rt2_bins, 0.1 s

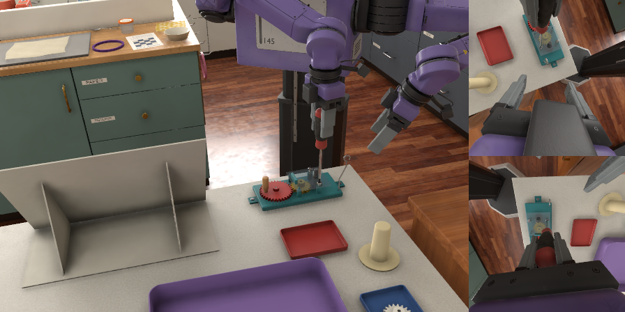R 389 172 197, 0 -1 -100, 68 73 0, 30. L 343 290 171, 6 -49 -87, -99 -13 0, 80. Base. Camera 1338 429 730, -76 -39 -52, -43 90 -6

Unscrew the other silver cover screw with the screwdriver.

0 128 128 128 128 128 166 200 128 128 128 128 128 128 39 128 128 128
